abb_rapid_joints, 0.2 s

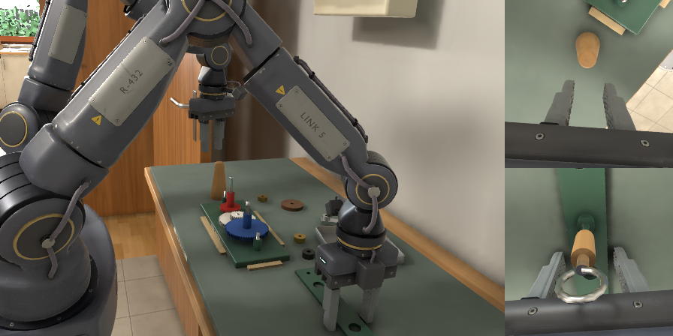R joints -18 45 -48 94 17 47 65, 486 -328 908, 0 0 -100, 100 -7 0, 54. L joints -39 28 -46 99 -1 60 108, 453 227 1027, 0 0 -100, -93 -37 0, 32. Torso joints 544. Base. Camera 106 -772 1330, 40 86 -32, 91 -40 5
T_ROB_R: MoveAbsJ [-17.9,44.5,-47.7,94.0,16.8,46.7,64.6], vmax, fine, tool0;
T_ROB_R: g_MoveTo 54.5;
T_ROB_L: MoveAbsJ [-38.5,27.6,-45.9,99.2,-0.5,59.5,108.2], vmax, fine, tool0;
T_ROB_L: g_MoveTo 32.4;
Set_torso [543.7];
Set_base [0.0,0.0,0.0];

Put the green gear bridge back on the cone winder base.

T_ROB_R: g_MoveTo 48.5;
